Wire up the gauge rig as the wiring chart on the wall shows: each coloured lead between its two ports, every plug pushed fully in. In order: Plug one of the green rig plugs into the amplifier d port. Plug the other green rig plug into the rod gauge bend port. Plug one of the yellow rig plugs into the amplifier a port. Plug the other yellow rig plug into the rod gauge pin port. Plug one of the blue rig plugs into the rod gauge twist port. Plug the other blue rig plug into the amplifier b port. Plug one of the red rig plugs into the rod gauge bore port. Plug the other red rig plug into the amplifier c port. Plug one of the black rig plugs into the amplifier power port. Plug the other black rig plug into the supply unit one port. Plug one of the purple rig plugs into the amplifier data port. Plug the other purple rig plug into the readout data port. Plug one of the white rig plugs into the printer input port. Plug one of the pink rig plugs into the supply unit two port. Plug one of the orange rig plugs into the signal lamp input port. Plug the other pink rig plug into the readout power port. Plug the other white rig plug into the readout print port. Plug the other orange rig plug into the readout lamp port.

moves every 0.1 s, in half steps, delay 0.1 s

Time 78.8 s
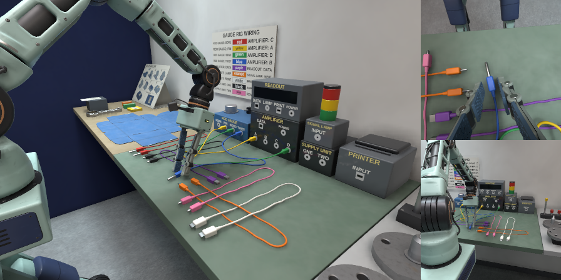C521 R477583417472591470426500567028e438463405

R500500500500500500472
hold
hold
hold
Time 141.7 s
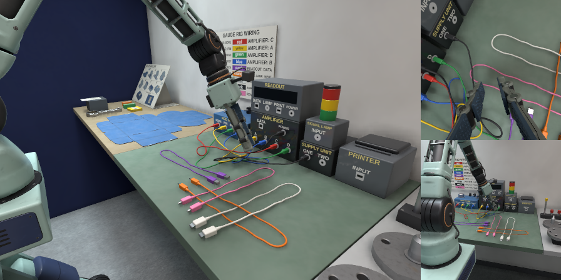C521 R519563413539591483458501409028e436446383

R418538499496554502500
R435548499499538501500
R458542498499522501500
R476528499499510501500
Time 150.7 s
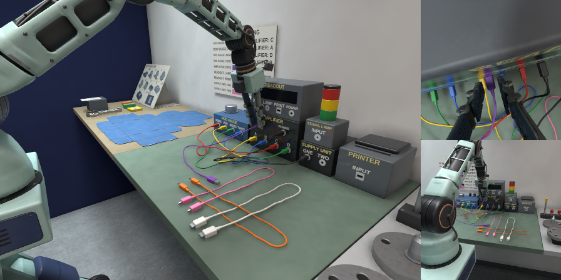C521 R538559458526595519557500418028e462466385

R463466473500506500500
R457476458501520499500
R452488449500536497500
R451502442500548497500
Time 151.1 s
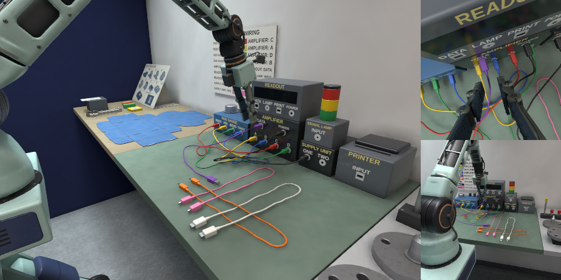C521 R529553449530594516545501411028e452454380

R449510437500558497500
R446514429498566496500
R443514426497570494500
R440516421496576493500
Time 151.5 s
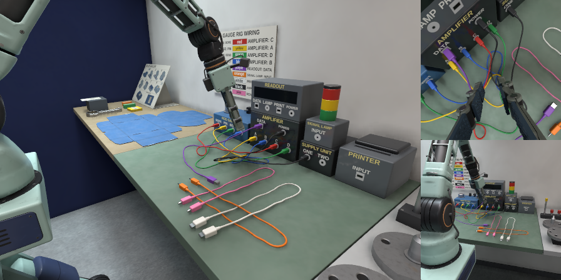C521 R517556435537593501499501400028e437446382

R439520416496580493500
R440528418494576494500
R442536419494570497500e482502519
R449550429496558499500e495508520
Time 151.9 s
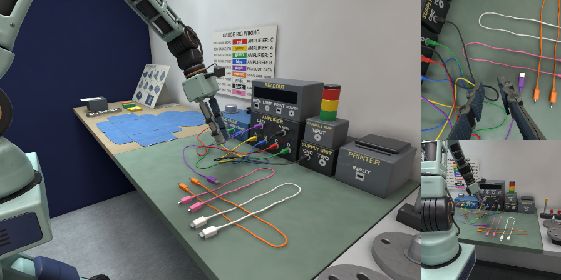C521 R505561419536591481451501413028e429444385

R459556444496542499500e500514523
R472548462497526500500e503514520
R484532476500514500500e506508514
R491516489500506500500e504504507
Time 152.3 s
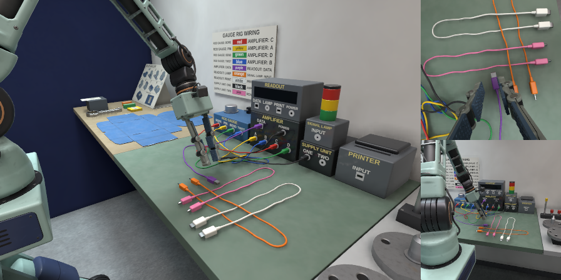C521 R497572408530591470429501430028e428446390

hold
hold
hold
R503510500500502500500
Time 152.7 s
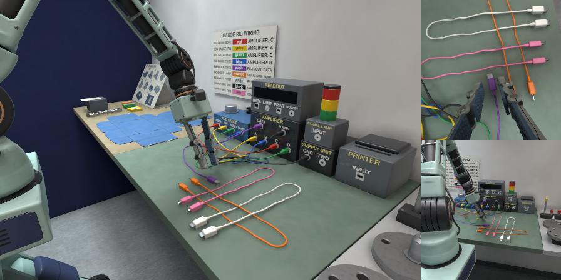C521 R497573407530591470428500430028e428446390

R503524500500504503500
R501536501
R501540501
R500534500
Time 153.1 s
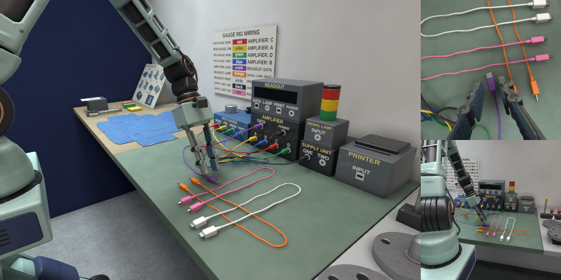C521 R497580407528591469427499432028e431450394

R500526500
R500512500
R500504500
hold
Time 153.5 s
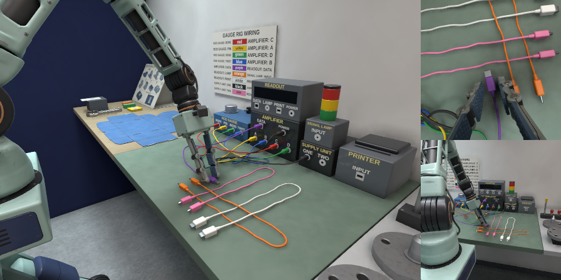C521 R497583407528591469427499432028e432452396

R500500500500502500472
hold
hold
hold
hold
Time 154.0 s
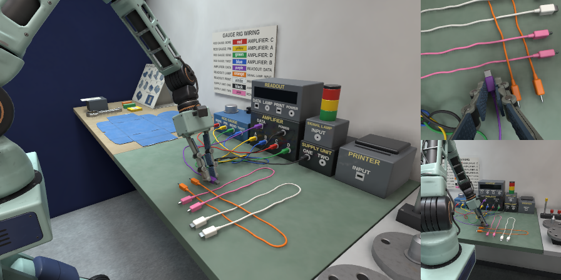C521 R497583407528591469426499432015e432452396

hold
R500496500
R500484500
R500470500
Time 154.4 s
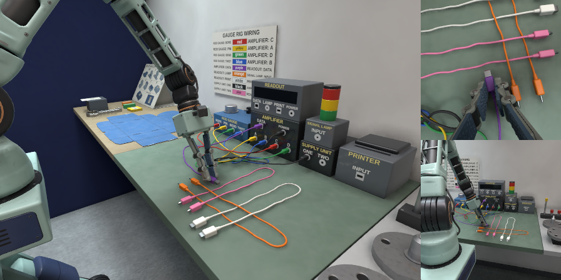C521 R497583407528591469426499432015e432452396

R500464500
R501466501
R500480500
R500494500
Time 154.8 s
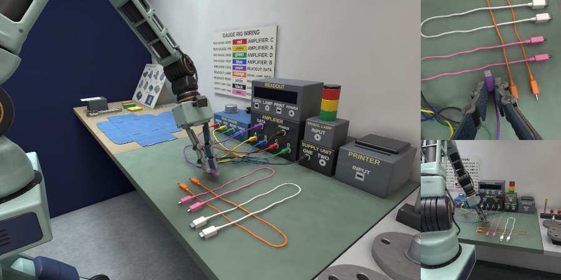C521 R497575407528591469426500432015e430448392

R500500500
hold
R500498500500498500500
R503486506500492500500
R507470513500486500500
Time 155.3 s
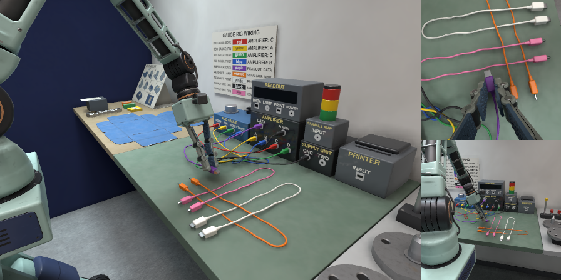C521 R497575407528591469427499431015e430447391

R513452527500474500500
R521440539500462500500
R528438555501452499500
R537440569501444499500
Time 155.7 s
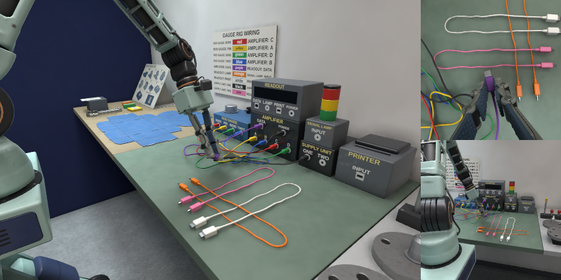C521 R500565413533591475441499419015e427444387

R540446574500442500500
R541448578501440501500
R540452577503440500500
R541452575501440499500
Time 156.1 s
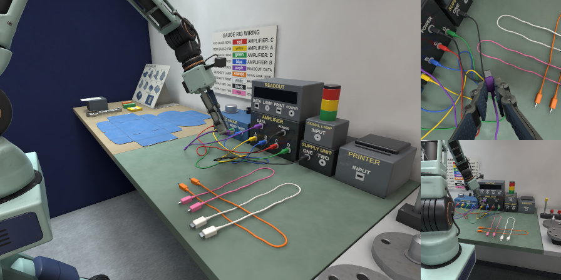C521 R508553428541591491480499402015e428442382

R540452577501440499500
R541454575503440500500
R544456575503442500500
R545466571501446499500
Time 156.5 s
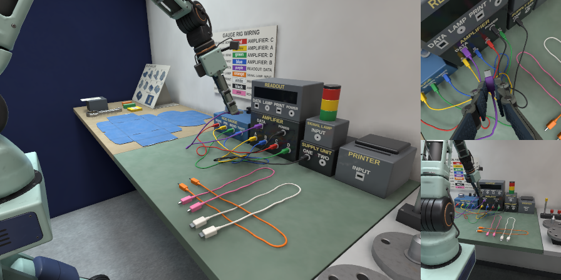C521 R518541447540591512530500404015e437444379

R547494561501456499500
R542520546503470500500
R533530532503482500500
R522526518501490499500
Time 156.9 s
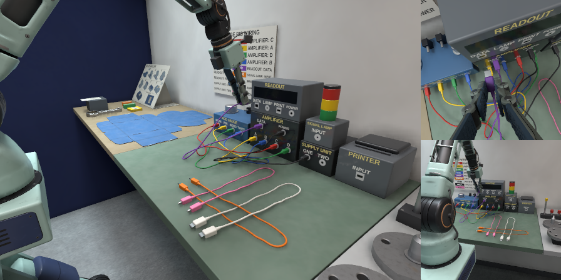C521 R528541459535591523555500417015e448452381

R510514507
hold
hold
hold
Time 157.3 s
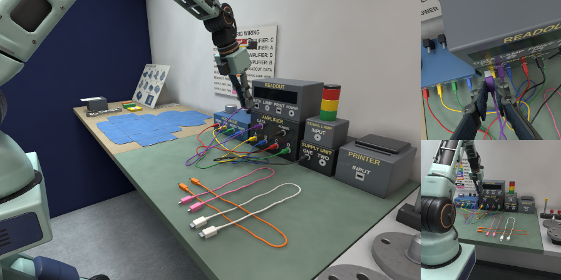C521 R530544460535591524558500418015e449453382

hold
R501500501
R506502503
R507502504
R507502504499500501500
R507500504
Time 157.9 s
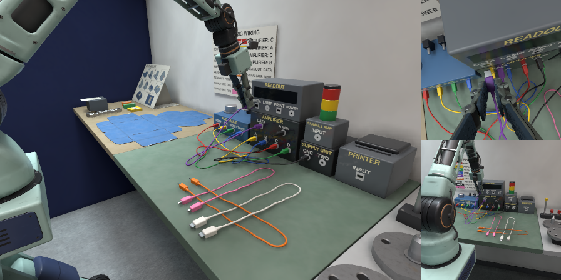C521 R531544461534591524558500418015e450455383

R507500504
R509500505
R510500507
R510500507
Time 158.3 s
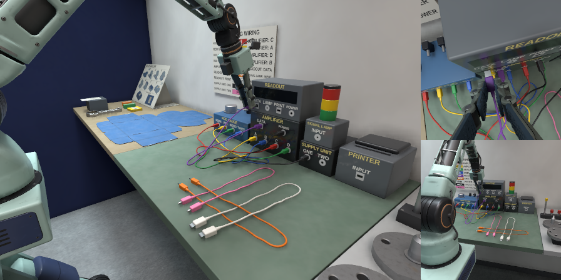C521 R533544462534591524558500418015e452456384

R509500505
R510500507
R511500508
R513500510
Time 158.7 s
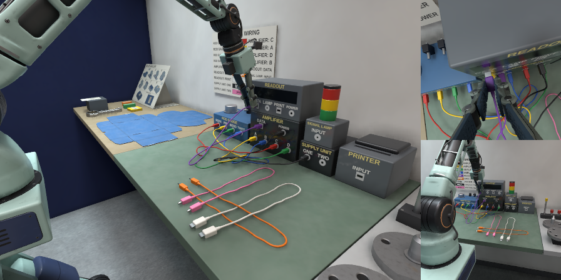C521 R534544463534591523558500418015e453458385

R513500510
R517500511
R519500512
R517500511
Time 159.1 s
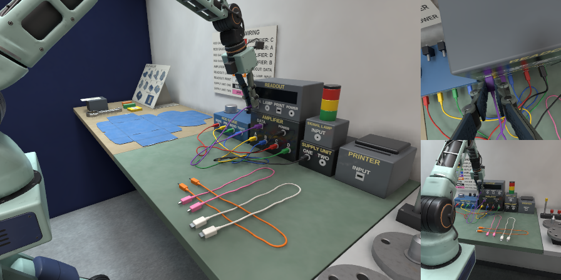C521 R536544464533592523558499418015e455460387

R520502514
R524502518
R503502503501500499500
R501502501503500497500
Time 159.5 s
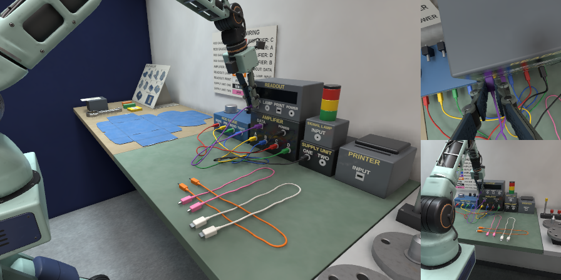C521 R536544464532592522558499418015e455461387

hold
hold
hold
hold
R501500501503500497500
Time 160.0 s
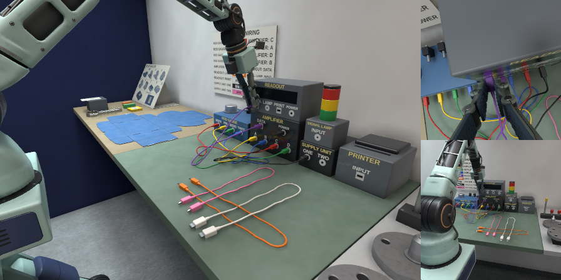C521 R536544464533592523558500418015e454460386

R500500500
hold
hold
R500500500500500500514
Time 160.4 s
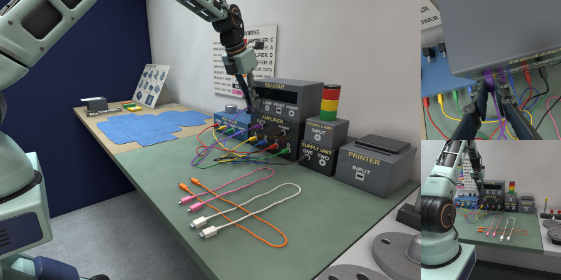C521 R536544464534591524558500418015e454459386

R500500500500500500513
hold
hold
R496494496
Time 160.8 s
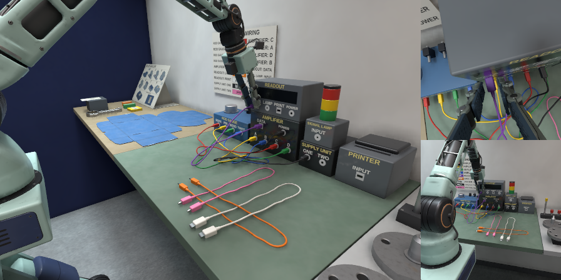C521 R536544464534591524558500418028e454459386

R486484489
R474472481
R465466472500504500500
R464472463500516500500
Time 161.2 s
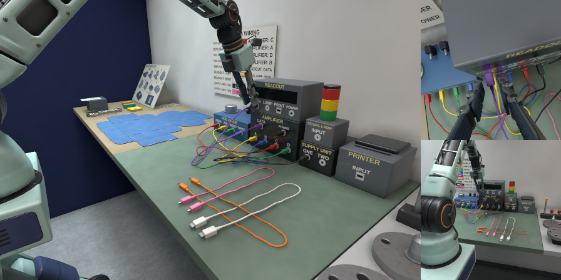C521 R532540461534591524557500418028e449453382

R466486448499532501500
R469502437499548501500
R473514430497560500500
R474520426497568500500
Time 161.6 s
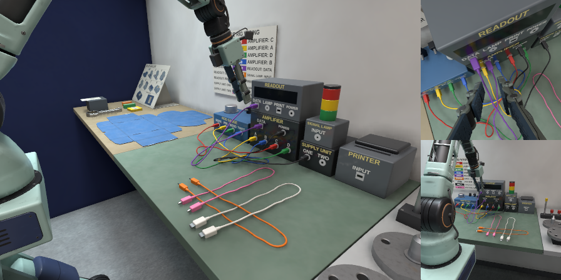C521 R524538449540591514532501405028e438445380

R476522424497572500500
R477524420497574500500
R476524418497574500500
R476524416497576500500
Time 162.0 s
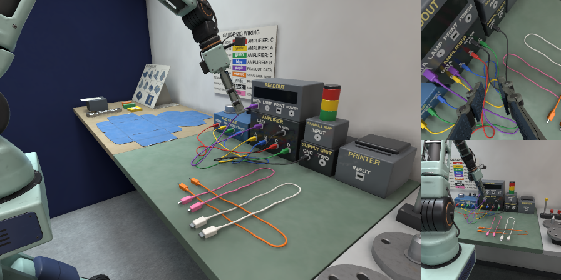C521 R519543432541591491479500402028e431444384

R477524414499580501500
R478526410499582501500
R478526410497582500500
R477526406497584500500
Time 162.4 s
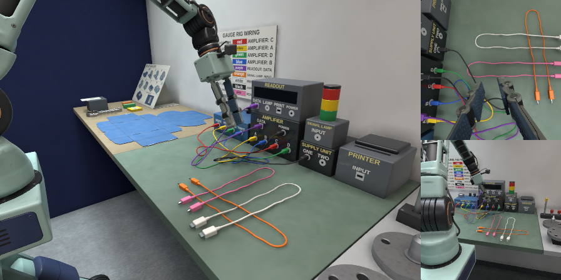C521 R514548413529591470428500431028e432446387

R477526406499586501500e528514502
R477526403499586501500
R479526400497586500500
R478526399497588500500
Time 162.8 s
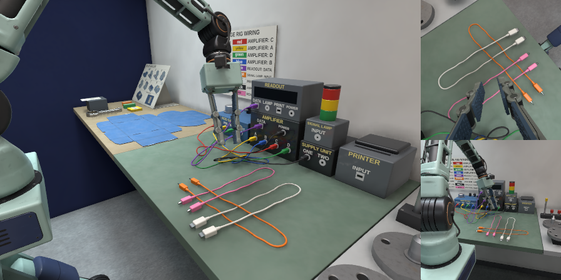C521 R509554392505591459401500489028e438449387

R478528396499588501500
R478532396499586501500
R477542400499584501500
R481550413500576500500
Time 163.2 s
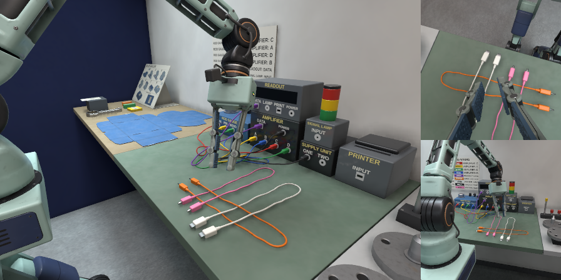C521 R504561369477591464415500553028e447452383

R484554427499564499500
R487550444499550499500
R492538462500534500500
R495524479500518500500
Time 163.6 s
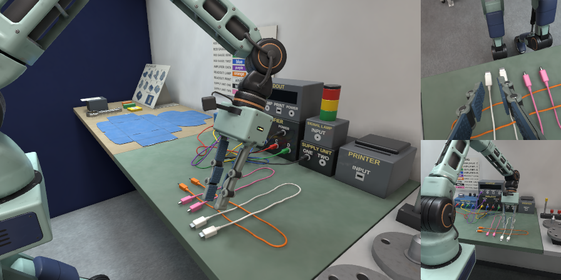C521 R500572355464591477446500584028e456457379

hold
hold
R500500500500500500500
R500500500
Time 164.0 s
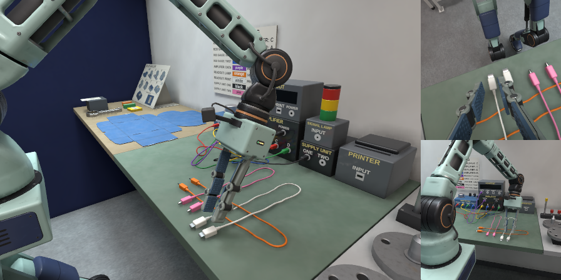C521 R500574353463590479450500587028e457458379

R500502500506500503500
R500504497513500507500
R501512493523502514500
R501520493534504522500
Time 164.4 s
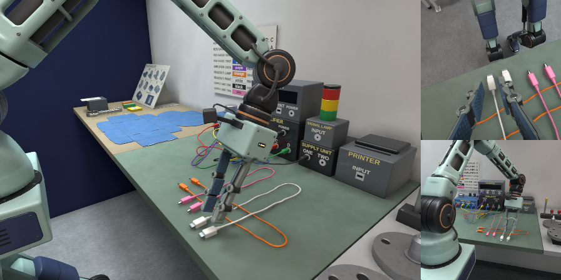C521 R500574353459590485451492587028e461460375

R501524493534502522500
R500524494524502515500
R499518499514502508500
hold
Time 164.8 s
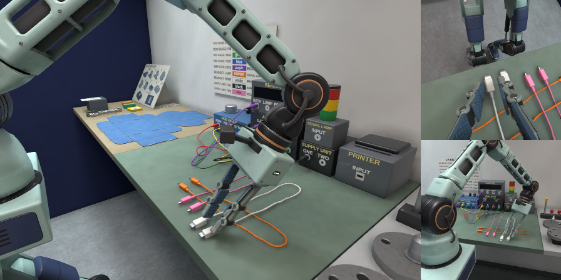C521 R500579351447585504455468584028e470467366

hold
hold
hold
R501502499
R501506499500498500500
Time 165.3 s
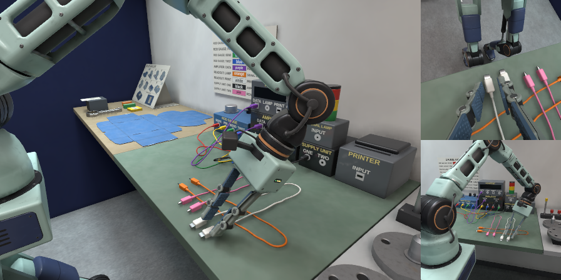C521 R500580351447585505456467583028e471467366

R501510499
R500512500
R500512500
R500510500
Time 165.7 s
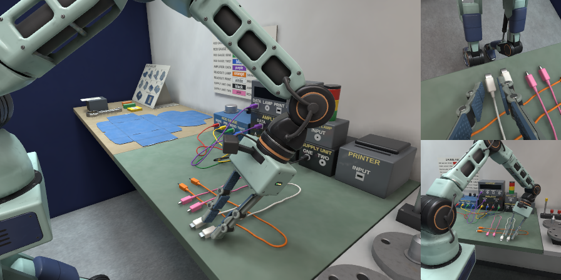C521 R500582351447584505455467583028e471468366

R500510500
R500500500
hold
R499500501
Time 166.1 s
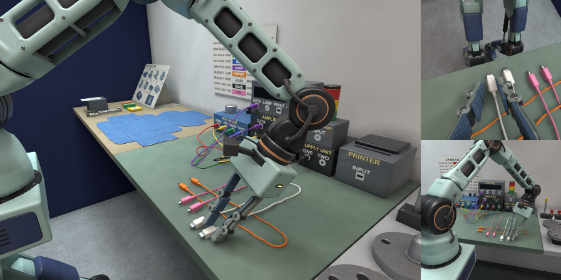C521 R500582351447585505455467583028e472469366

hold
hold
hold
R499502501496500499500
R497502503490500499500
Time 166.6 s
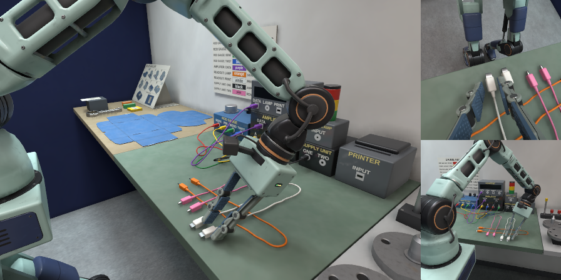C521 R500582351447585505455467583028e471468367

R497502503486500495500
R497502503483500489500
R497502503481500485500
R499502504478500482500
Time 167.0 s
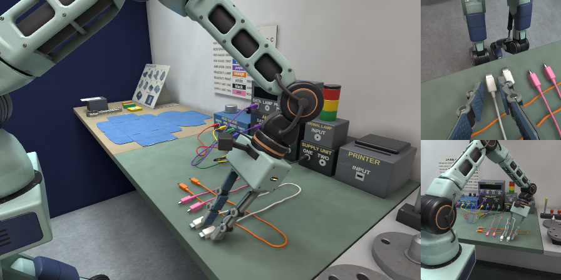C521 R500582352452588495453479586028e467465373

R497502506480500483500
R496502504483500486500
R499504501487500490500
R501504501491498492500
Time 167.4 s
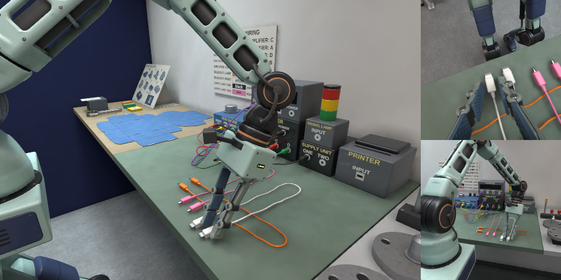C521 R499583352462591483452496588028e461462380

hold
R499500501499500499500
R500500500
R500500500500500500472
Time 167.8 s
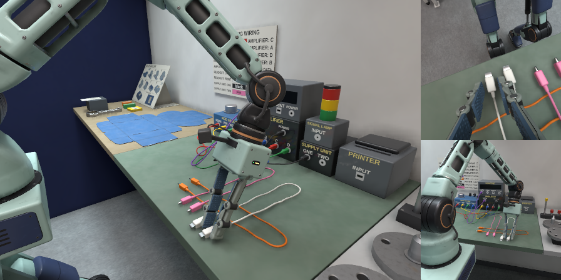C521 R499583353465592481452500588028e460461381

hold
hold
hold
hold
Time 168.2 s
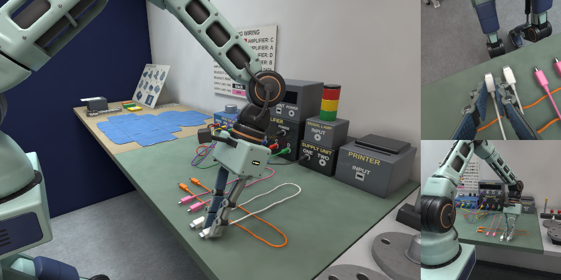C521 R499583353465592481452500588015e460461381

hold
R500490500
R500476500
R500464500
